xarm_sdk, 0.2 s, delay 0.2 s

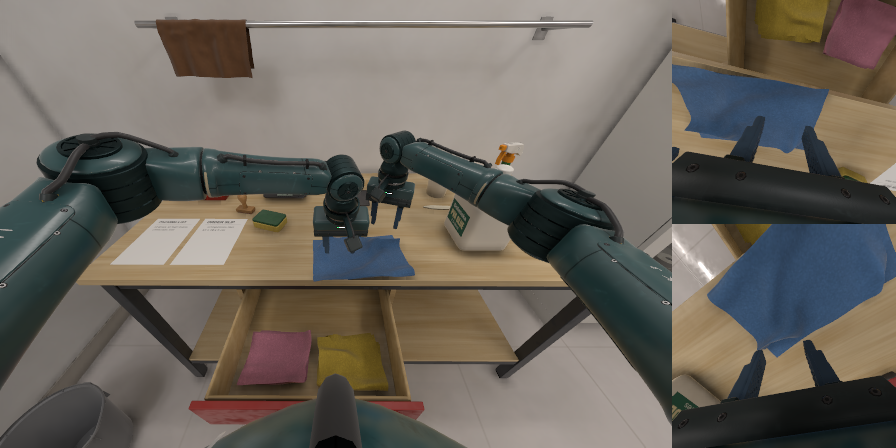R 611 -136 838, 3 -1 -100, 33 94 1, 50. L 505 -10 840, 21 1 -98, 0 100 1, 50. Base. Head 0 38. Camera 116 0 1216, 79 0 -62, 0 -100 0
right.set_servo_cartesian([610.8, -136.2, 838.2, 179.7, 1.9, 160.8])
right.set_gripper_position(390)
left.set_servo_cartesian([505.3, -9.8, 839.8, 179.6, 12.0, -179.9])
left.set_gripper_position(386)
base.move(0.0, 0.0, 0.0)
head.move(-0.1, 38.0)

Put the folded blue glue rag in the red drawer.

right.set_servo_cartesian([610.7, -107.9, 821.7, 179.8, 1.3, 170.7])
right.set_gripper_position(429)
left.set_servo_cartesian([504.0, -34.1, 823.1, 179.6, 12.0, -177.1])
left.set_gripper_position(425)
base.move(0.0, -0.1, 0.0)
